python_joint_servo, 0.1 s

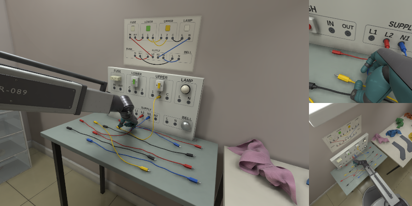R joints -7 72 96 35 -42 -12, 673 183 808, -14 45 -88, 99 15 -8, 7, tips 17 30 104, 18 66 105, 6 36 86, -8 32 79, -18 32 71. Torso joints 667. Base. Camera 239 -446 1191, 70 65 -29, 70 -71 8
arm.servo_j([-0.114, 1.252, 0.096, 0.619, -0.740, -0.206])
arm.gripper.move(0.007)
arm.move_thumb(0.017, 0.030, 0.104)
arm.move_index(0.018, 0.066, 0.105)
arm.move_middle(0.006, 0.036, 0.086)
arm.move_ring(-0.008, 0.032, 0.079)
arm.move_little(-0.018, 0.032, 0.071)
torso.move(0.667)
base.move(0.000, 0.000, 0.000)

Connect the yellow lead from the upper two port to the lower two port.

arm.servo_j([-0.117, 1.248, 0.098, 0.615, -0.742, -0.206])
arm.move_index(0.018, 0.065, 0.105)
arm.move_ring(-0.008, 0.032, 0.078)
arm.move_little(-0.018, 0.033, 0.071)
